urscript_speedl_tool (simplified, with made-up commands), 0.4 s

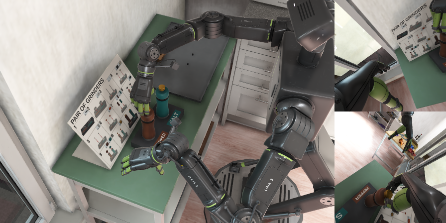R -80 1091 879, -1 100 1, -24 1 -97, 20, tips 15 29 124, 24 65 125, 6 64 125, -9 40 63, -21 39 57. L -77 1060 600, 0 100 0, 97 0 -23, 96, tips 15 12 123, 21 -106 124, 4 -106 125, -13 -107 122, -28 -104 102. Base. Camera 2085, 0 78 62, 100 0 0

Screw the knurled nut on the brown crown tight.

right: speedl(in_tool([0.002, -0.002, 0.000, 0.03, 0.01, 1.42]), a=5)
right: rq_move(243)
right: set_thumb([0.001, 0.009, -0.003])
right: set_index([-0.001, -0.006, -0.002])
right: set_middle([0.000, -0.005, 0.000])
right: set_ring([0.000, 0.000, -0.008])
right: set_little([0.002, 0.001, -0.007])
left: speedl(in_tool([0.000, 0.000, 0.000, 0.00, 0.00, 0.00]), a=5)
left: rq_move(0)
left: set_thumb([0.000, 0.000, 0.000])
left: set_index([0.000, 0.000, 0.000])
left: set_middle([0.000, 0.000, 0.000])
left: set_ring([0.000, 0.000, 0.000])
left: set_little([0.000, 0.000, 0.000])
set_base([0.000, 0.000, 0.000])
